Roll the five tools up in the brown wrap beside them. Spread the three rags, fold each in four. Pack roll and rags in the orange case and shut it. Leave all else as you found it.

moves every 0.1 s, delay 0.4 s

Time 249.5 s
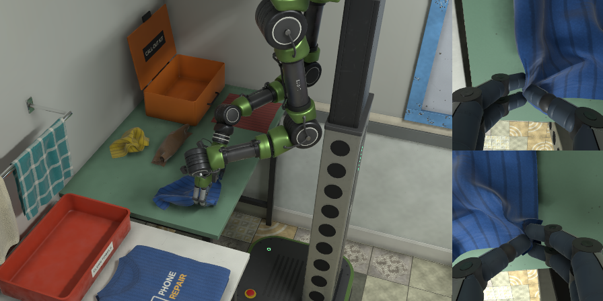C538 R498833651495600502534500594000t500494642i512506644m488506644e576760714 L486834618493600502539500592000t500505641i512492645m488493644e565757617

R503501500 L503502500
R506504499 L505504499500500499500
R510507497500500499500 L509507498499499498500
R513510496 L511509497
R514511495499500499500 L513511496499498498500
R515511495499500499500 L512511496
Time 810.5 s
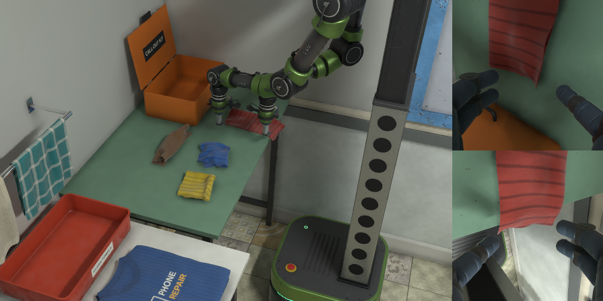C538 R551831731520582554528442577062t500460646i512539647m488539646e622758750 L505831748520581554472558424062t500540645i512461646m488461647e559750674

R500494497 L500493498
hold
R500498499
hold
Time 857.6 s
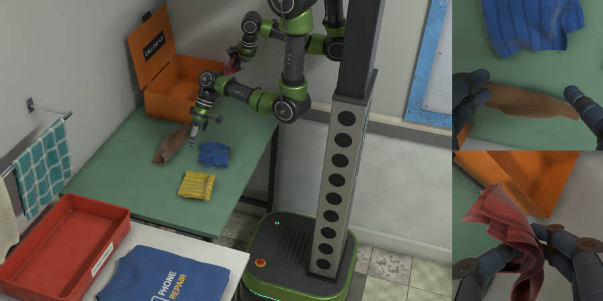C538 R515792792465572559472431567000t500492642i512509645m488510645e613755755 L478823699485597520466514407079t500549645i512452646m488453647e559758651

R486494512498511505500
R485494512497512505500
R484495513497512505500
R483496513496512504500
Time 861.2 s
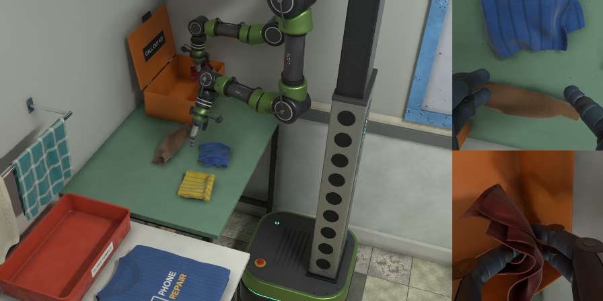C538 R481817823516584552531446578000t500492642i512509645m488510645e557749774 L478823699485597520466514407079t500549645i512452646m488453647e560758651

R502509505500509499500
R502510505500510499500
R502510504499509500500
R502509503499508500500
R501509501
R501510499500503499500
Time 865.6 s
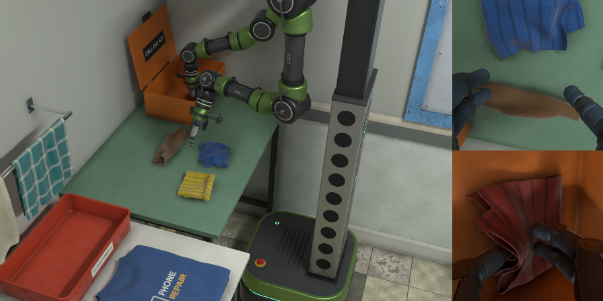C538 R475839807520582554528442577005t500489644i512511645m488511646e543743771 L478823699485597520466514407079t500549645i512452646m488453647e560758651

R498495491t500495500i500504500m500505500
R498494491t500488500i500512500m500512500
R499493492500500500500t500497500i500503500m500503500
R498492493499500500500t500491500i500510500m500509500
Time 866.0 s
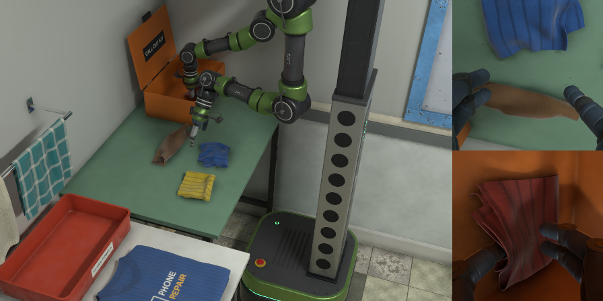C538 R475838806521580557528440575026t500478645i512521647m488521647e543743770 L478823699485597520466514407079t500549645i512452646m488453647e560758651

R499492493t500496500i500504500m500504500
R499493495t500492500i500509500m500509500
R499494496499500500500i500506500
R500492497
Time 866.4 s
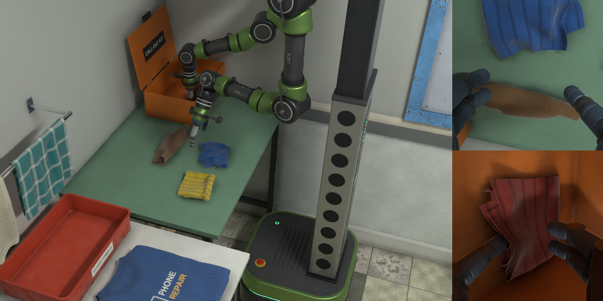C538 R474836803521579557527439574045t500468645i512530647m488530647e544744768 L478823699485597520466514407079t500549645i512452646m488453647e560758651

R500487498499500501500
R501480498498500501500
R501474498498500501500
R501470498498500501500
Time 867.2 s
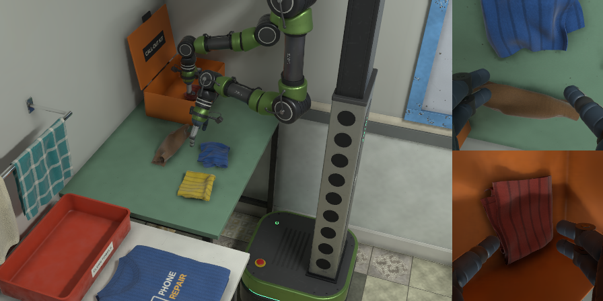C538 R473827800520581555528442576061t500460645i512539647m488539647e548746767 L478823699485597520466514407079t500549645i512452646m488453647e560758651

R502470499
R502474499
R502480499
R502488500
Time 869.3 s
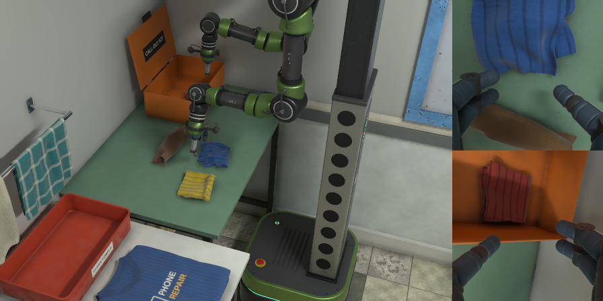C538 R487801796494583555502445583060t500461645i512538647m488538647e575756762 L480832692505596529472529408057t500536645i512463646m488462647e557758653

R527501490498481497500 L504514497502499500500t500495499i500505499m500505499
R526501490499480497500 L502510499502500500500t500501501i500502501m500503501
R525501491499480497500 L502506501t500496500i500503500m500503500
R525501491499480497500 L502503503502500500500t500499501i500502501
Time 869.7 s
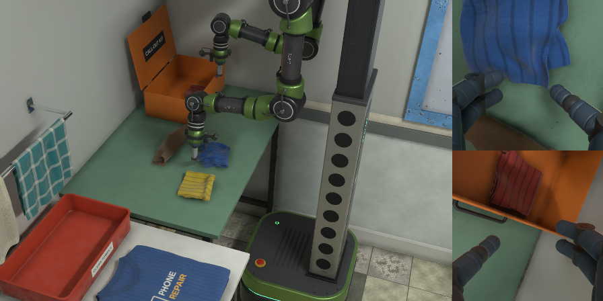C538 R496801792484584551481446582060t500461645i512538647m488538647e585758760 L481838690510594534475535410046t500531645i512468646m488467646e557758654

R523501492499481498500 L503501505t500497500i500503500m500503500
R521502492500481499500 L503500505502500500500t500491498i500507499m500508499
R519503492500481500500 L503500505t500499500i500501500m500501500
R518504492500481500500 L502500504502500499500t500493498i500506499m500505499
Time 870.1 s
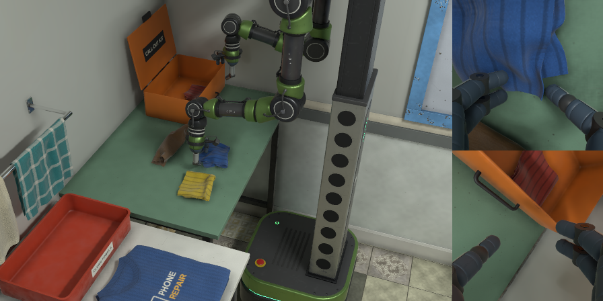C538 R506802788474586544457449575060t500461645i512538647m488538647e597758757 L482842690510593537475538411039t500527645i512472646m488471646e557758654

R517505492500482500500 L502500503t500503502i500500501m500500501
R516506493500482500500 Lt500503501
R514507493500483500500
R513507493500484500500
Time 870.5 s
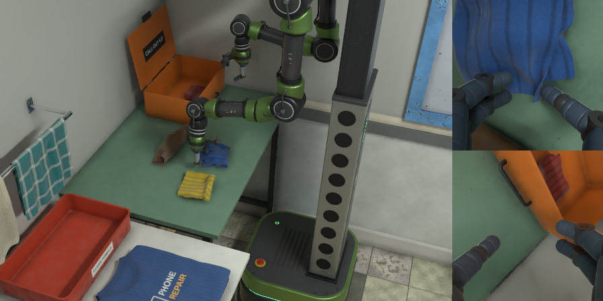C538 R512803785466587537442450564060t500461645i512538647m488538647e604757756 L482842691510592538476540412029t500522644i512476646m488476646e557758654

R512507493500485500500
R512507494500485500500
R510507495500486500500
R508506495500488500500
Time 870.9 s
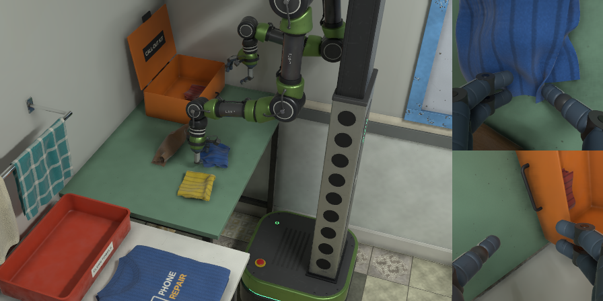C538 R517805782459587528429450550060t500461645i512538647m488538647e611756754 L483843692511591539476541412031t500524645i512476647m488476647e557758654

R506504496500492500500 Lt500501501
hold
hold
hold
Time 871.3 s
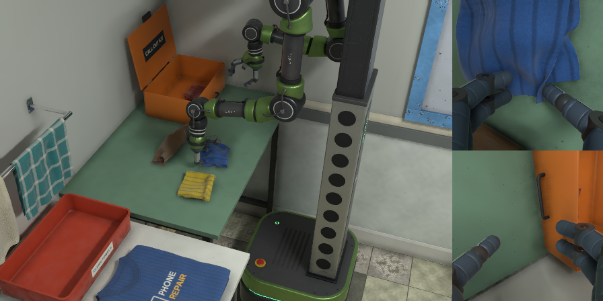C538 R521807780454587520421450536060t500461645i512538647m488538647e616755752 L483842692511591539476541412031t500525645i512476647m488476647e557758654

L500502499498500501500t500496500i500505500m500505500
L500502498497500501500t500496499i500503499m500503499
L500502498497500501500t500489497i500509498m500508498
L500501498498500501500t500487496i500510497m500510497
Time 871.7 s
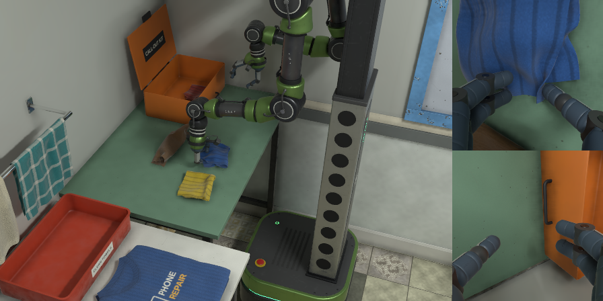C538 R522808779453587517419450530060t500461645i512538647m488538647e617754752 L483842692511591539476541412031t500524646i512476647m488476647e557758654

L500501498497500501500t500484494i500513496m500513496
L500501498495500502500t500485493i500513495m500513495
L500501498t500507504i500496503m500496503
L500501498497500501500t500504503i500498502m500498502
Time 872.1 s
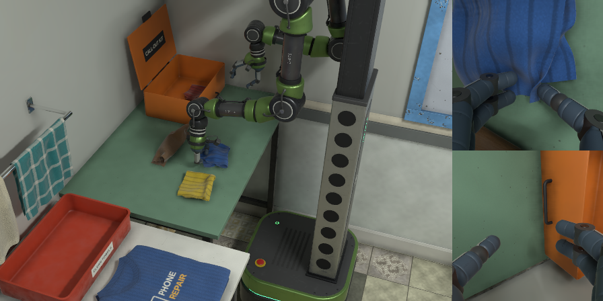C538 R522808779453587517419450530060t500461645i512538647m488538647e617754752 L483843692510593536476538411017t500517644i512482646m488482646e556758654

L501501498497500501500t500495499i500505499m500504499
L501501498496500501500t500487494i500510496m500510496
L501501497496500501500t500504503i500499502m500498502
L500501497497500501500t500509505i500499503m500498503
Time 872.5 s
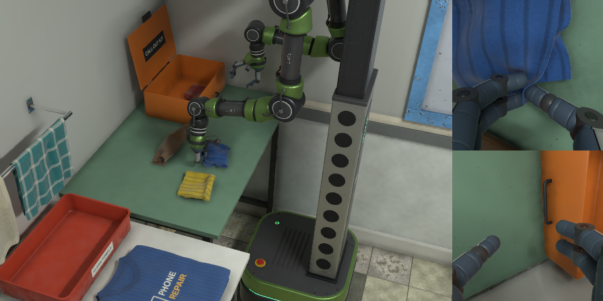C538 R522808779453587517419450530060t500461645i512538647m488538647e617754752 L482844691509594532475533409002t500509642i512489645m488489644e556758654

L500500497498500500500t500509504m500494502
Li500503501m500496501
Li500504500
Li500505500
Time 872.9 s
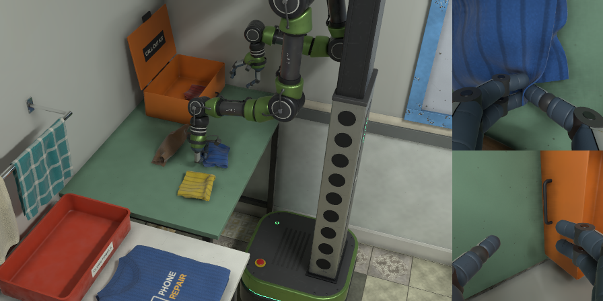C538 R522808779453587517419450530060t500461645i512538647m488538647e617754752 L482844690507596528475529408000t500507643i512492645m488491645e556758654

Li500505500
Li500505500
Lt500496499i500504498m500504499
Lt500488495i500509495m500510496
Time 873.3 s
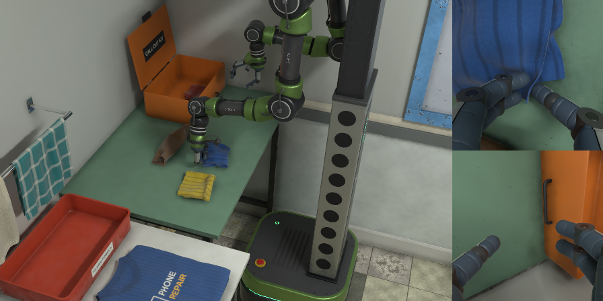C538 R522808779453587517419450530060t500461645i512538647m488538647e617754752 L482844690508596527475528407004t500512645i512494647m488486646e555758654

Lt500481491i500514492m500516494
Lt500483491i500514492
Li500515492
Lt500485492m500508496
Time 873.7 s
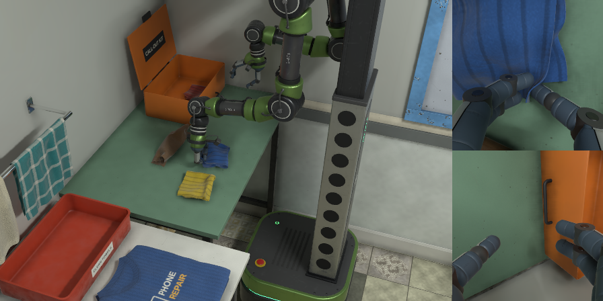C538 R522808779453587517419450530060t500461645i512538647m488538647e617754752 L482844689508596527475528407000t500511644i512498646m488488646e555758654

hold
hold
hold
R504501501 L502495501501499501500
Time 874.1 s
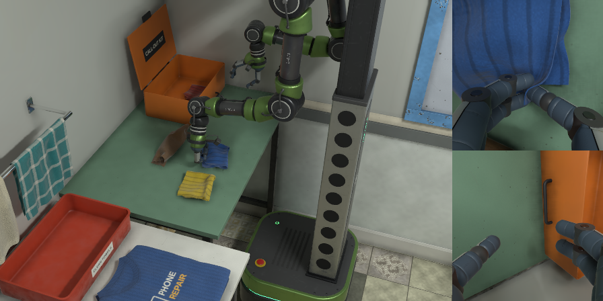C538 R522808779453587517419450530060t500461645i512538647m488538647e617754752 L482844690508596527475528407000t500506643i512498646m488495643e555758654

R507502502 L503489502502498501500
R511503503 L504483503503497502500
R513503504500500499500 L505481503504497502500
R514504504 L505479504505497502500
R514504504 L505479504505496501500
R515505504 L505479505505496501500
R515505504 L504479506505495501500
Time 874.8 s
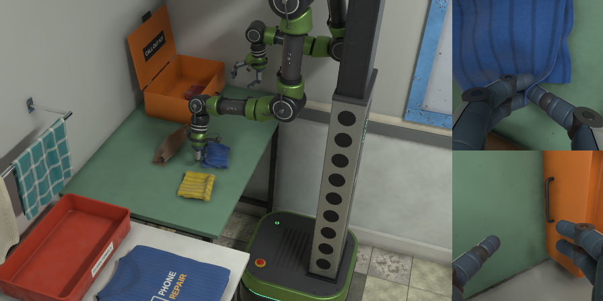C538 R524809780453587517419450530060t500461645i512538647m488538647e618754751 L483841690506596529476529407000t500506643i512498646m488495643e557758653

R516505505500500499500 L505478507506495501500
R516505505 L504477508507494501500
R516505505 L505476509507494501500
R516505505 L505476510507493502500
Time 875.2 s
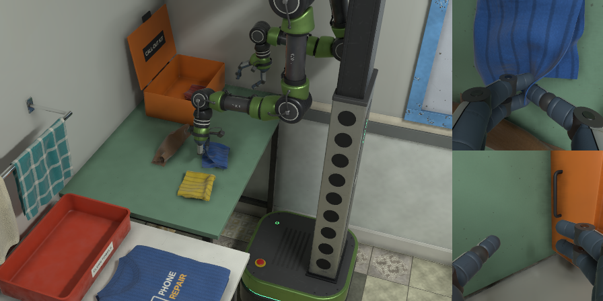C538 R529811781454587517418451530060t500461645i512538647m488538647e621753748 L484834692503594534480534408000t500506643i512498646m488496643e562757651

R516505505500500499500 L505476511507492502500
R515504504 L506476511508491502500
R514504504 L506476512509491502500
R513504504 L506475513509491502500
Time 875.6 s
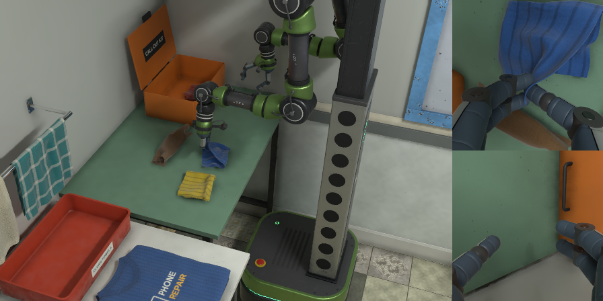C538 R535813783455588517418452530060t500461645i512538647m488538647e625751744 L486825695498591542486542410000t500506643i512498646m488496643e566757649

R512504504 L507476514509490502500
R510503503 L506476515509490502500
R507502502500500499500 L507477515509490502500
R504501501 L507477516508490501500
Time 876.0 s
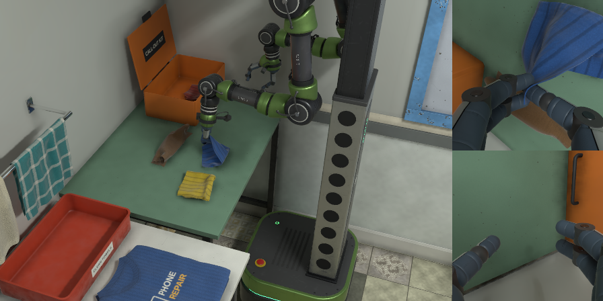C538 R540815785455588516417453530060t500461645i512538647m488538647e626750740 L487816700491586550495550414000t500506643i512498646m488496643e570756647

L507477516508489501500
L507478517508489501500
L507478517508488501500
L507479519508488500500
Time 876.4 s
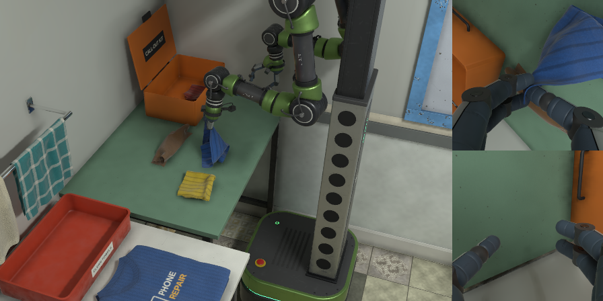C538 R543816786456588516417453530060t500461645i512538647m488538647e627749738 L489809704483581557503558419000t500506642i512498646m488496643e573755644

L507480520507488500500
L506480521507488500500
L506481521507487500500
L506481521507487501500
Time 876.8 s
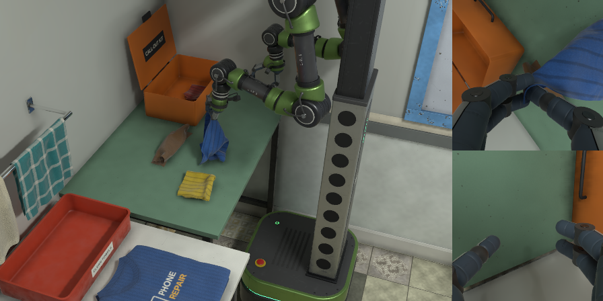C538 R543816786456588516417453530060t500461645i512538647m488538647e627749738 L491801710474575561513565425000t500506642i512498646m488496643e574754641

L506482521506487501500
L506482522506487501500
L506483522505487500500
L506484522505488500500
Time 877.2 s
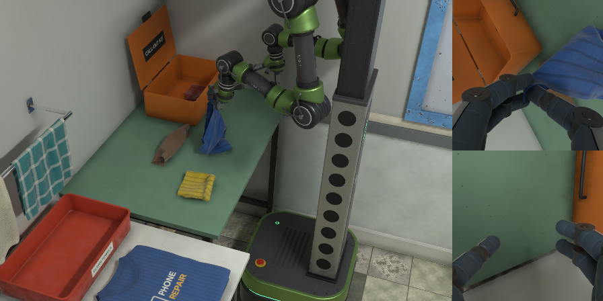C538 R543816786456588516417453530060t500461645i512538647m488538647e626749738 L493793718464570562524571434000t500506642i512498646m488496643e573754638

L505484521505488501500m500507497
L505485520505488501500
L505485520504489501500
L505486520504489500500
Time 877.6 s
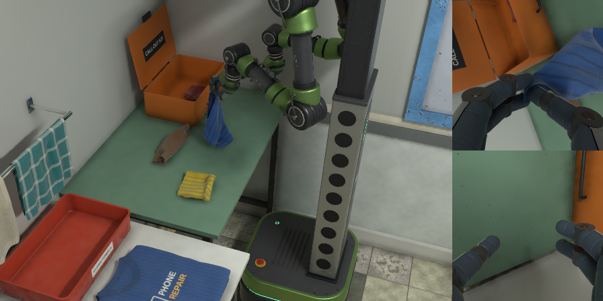C538 R543816786456588516417453530060t500461645i512538647m488538647e626749738 L495787725453565560533576444000t500506642i512498646m488496643e569755637

L505487519503489500500
L504488519503489500500
L504488518502490500500
L504489517502490500500
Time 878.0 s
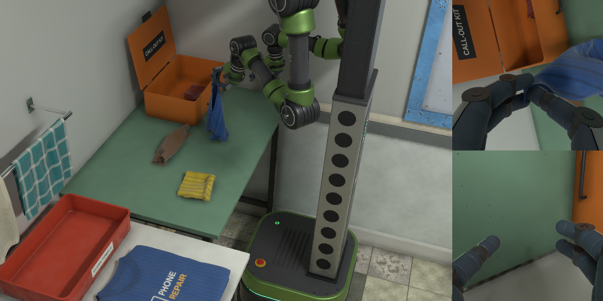C538 R543816786456588516417453530060t500461645i512538647m488538647e627749738 L497781734443561555541579455000t500506642i512498646m488496643e563756640

L504489517501491500500
L504491515501491500500
L502493510
hold
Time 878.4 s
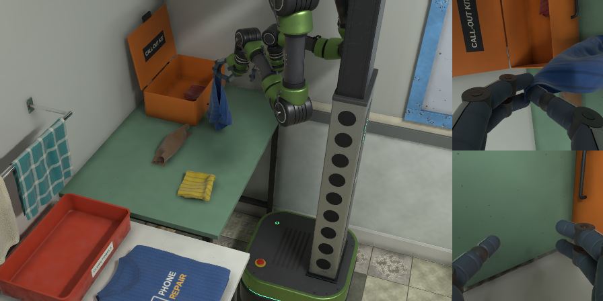C538 R543816786456588516417453530060t500461645i512538647m488538647e627749738 L498777740436559549546581463000t500506642i512498646m488496643e558757646

hold
hold
hold
hold
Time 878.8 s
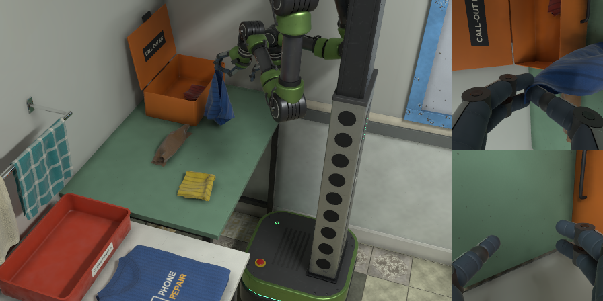C538 R543816786456588516417453530060t500461645i512538647m488538647e627749738 L499774745432559543549581468000t500506642i512498646m488496643e556758651

hold
L500500499
hold
hold
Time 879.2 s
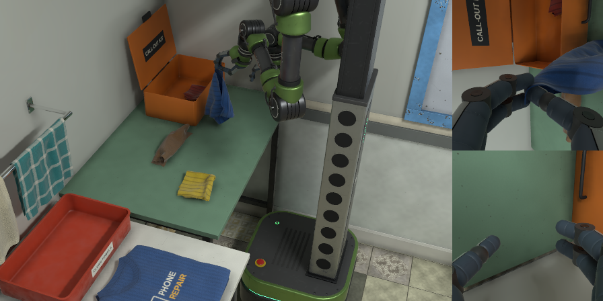C538 R543816786456588516417453530060t500461645i512538647m488538647e627749738 L499774745432559544549581469000t500506642i512498646m488496643e556758651

hold
L501500500500499500500
hold
hold
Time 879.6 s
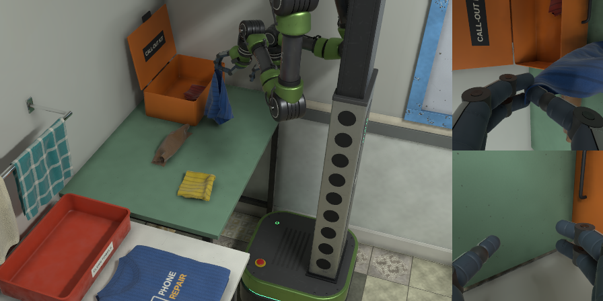C538 R543816786456588516417453530060t500461645i512538647m488538647e627749738 L499774745432559544549581468000t500506642i512498646m488496643e556758651

hold
hold
L500499499
hold
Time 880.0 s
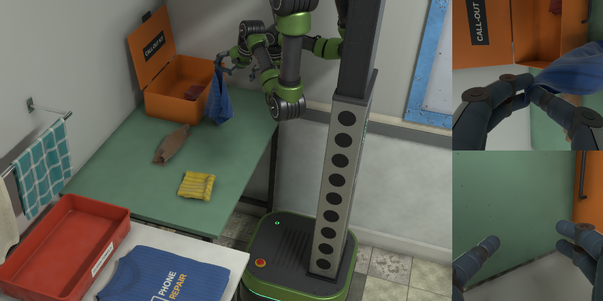C538 R543816786456588516417453530060t500461645i512538647m488538647e627749738 L499774745431559543550581469000t500506642i512498646m488496643e556758651

hold
hold
hold
hold
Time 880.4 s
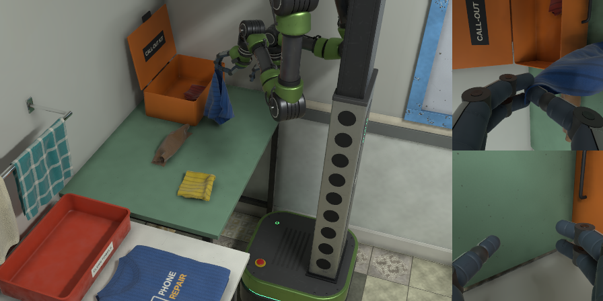C538 R543816786456588516417453530060t500461645i512538647m488538647e626749738 L499774745431559543550581469000t500506642i512498646m488496643e556758651

hold
hold
hold
hold
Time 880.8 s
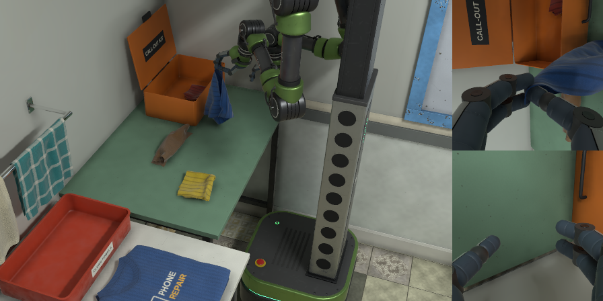C538 R543816786456588516417453530060t500461645i512538647m488538647e627749738 L499774745431559543550581469000t500506642i512498646m488496643e556758651

L500498498500503501500
L499497496500506502500
L498495494499508503500
L498494493499509504500
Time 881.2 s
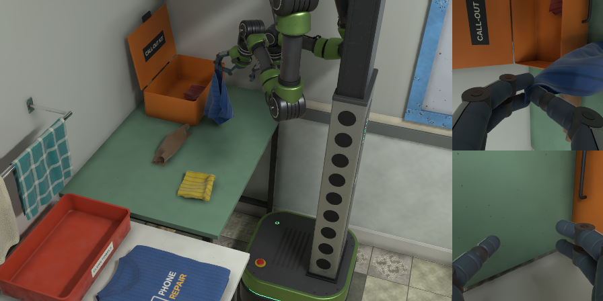C538 R543816786456588516417453530060t500461645i512538647m488538647e626749738 L499774745431559543550581469000t500506642i512498646m488496643e556758651

L498494493498510504500
L497494493498510504500
L497494492497510504500
L497494492497510505500
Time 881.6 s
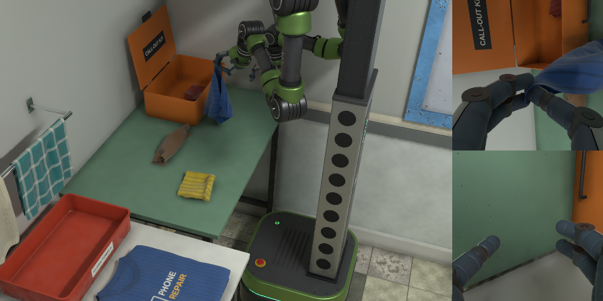C538 R543816786456588516417453530060t500461645i512538647m488538647e626749738 L498773744433557547545582465000t500506642i512498646m488496643e556758649

L497493492496511505500
L497494492495511505500
L496494492493511505500
L496494492493510505500
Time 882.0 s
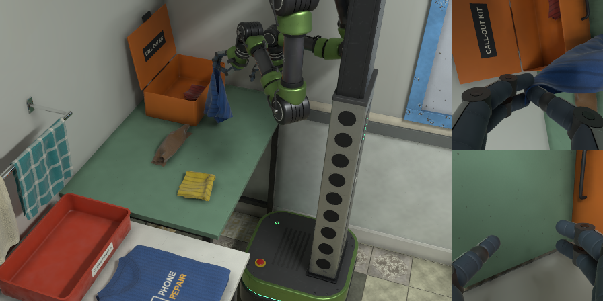C538 R543816786456588516417453530060t500461645i512538647m488538647e626749738 L497771742437556554537583457000t500506642i512498646m488496643e558757646

L496494492492510506500
L496495491491510506500
L497496491490510506500
L496496491490510506500
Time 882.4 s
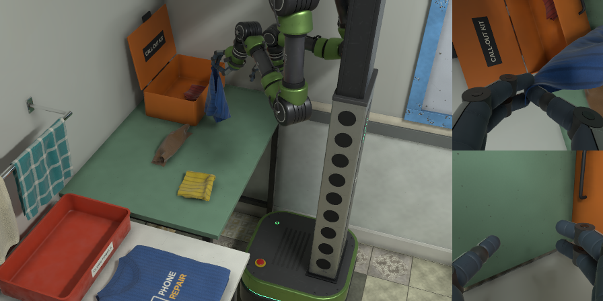C538 R543816786456588516417453530060t500461645i512538647m488538647e626749738 L496768739441556559525582448000t500506642i512498646m488496643e559757644

L496497491489509506500
L496497491488509506500
L496498491487508507500
L497499491487508507500
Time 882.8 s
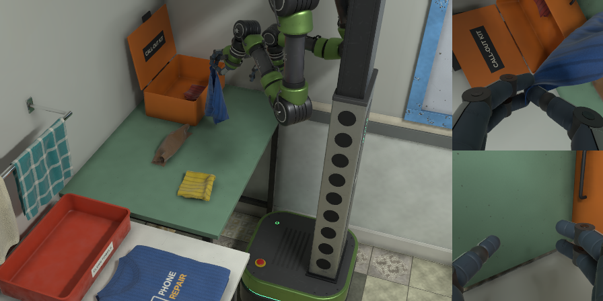C538 R543816786456588516417453530060t500461645i512538647m488538647e627749738 L494767736445558560510576435000t500506642i512499646m488496643e560757645

L497500491486507507500
L497500491486506507500
L496499491486506508500
L496499491486505508500
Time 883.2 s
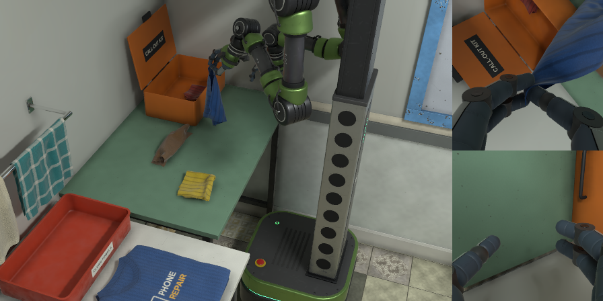C538 R543816786456588516417453530060t500461645i512538647m488538647e627749738 L493766733446563557497565424000t500505642i512499646m488496643e559757646

L496499491485505508500
L497499491485504508500
L497499492485503509500
L497500492486503509500
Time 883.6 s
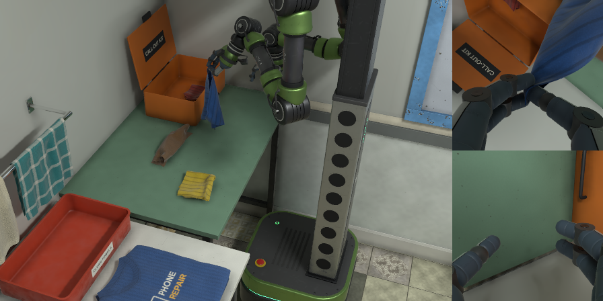C538 R543816786456588516417453530060t500461645i512538647m488538647e627749738 L491766730445567551486553416000t500505642i512499645m488496643e558757646

L497500492486502509500
L497500491486502508500
L498500492486501508500
L498500492487501508500
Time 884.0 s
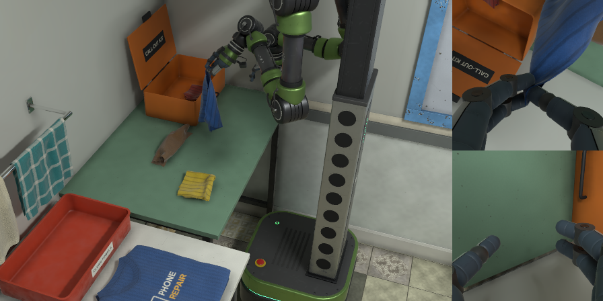C538 R543816786456588516417453530060t500461645i512538647m488538647e626749738 L490766726440569541478535409000t500505642i512499645m488496643e557757647

L498500493487501508500
L498500493488500508500
L498500493489500508500
L498500494490500507500
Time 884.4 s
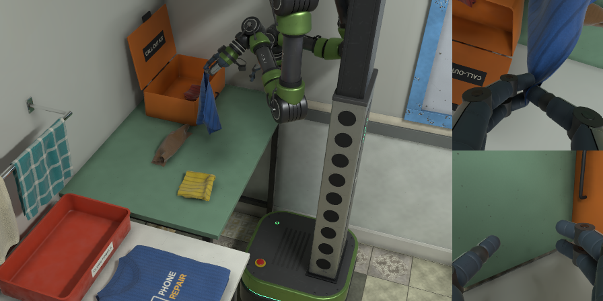C538 R543816786456588516417453530060t500461645i512538647m488538647e626749738 L488766723434569531473516405000t500505642i512499645m488495643e557757648

L499500495493500505500
hold
L500499499
hold
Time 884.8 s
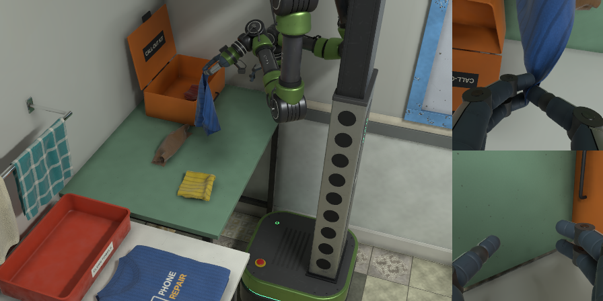C538 R543816786456588516417453530060t500461645i512538647m488538647e626749738 L487766721428566521472500404000t500505642i512499645m488495643e556757648

hold
hold
hold
hold
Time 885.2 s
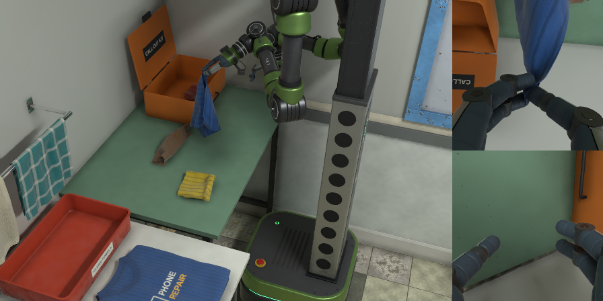C538 R543816786456588516417453530060t500461645i512538647m488538647e627749738 L487766720425564518472494404000t500505642i512499645m488495643e556757648

hold
hold
hold
hold
